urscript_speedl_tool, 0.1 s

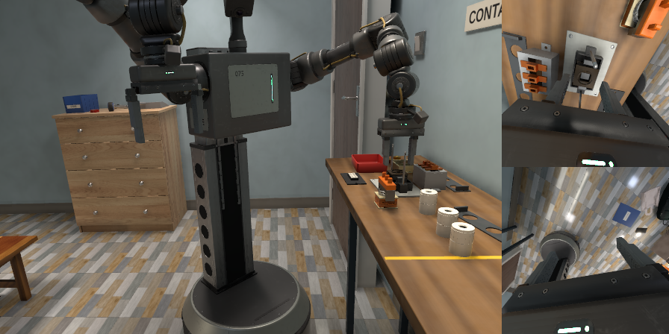R -157 96 631, 0 100 0, -78 0 -63, 110. L 404 256 918, 0 100 0, -100 0 7, 57. Base. Camera 1160, -1 27 96, 100 5 0

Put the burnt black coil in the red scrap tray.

speedl(in_tool([0.000, 0.000, 0.000, 0.00, 0.00, 0.00]), a=5) # right
rq_move(0) # right
speedl(in_tool([-0.001, 0.001, 0.089, 0.00, 0.00, 0.00]), a=5) # left
rq_move(123) # left
set_base([0.000, 0.000, 0.00])
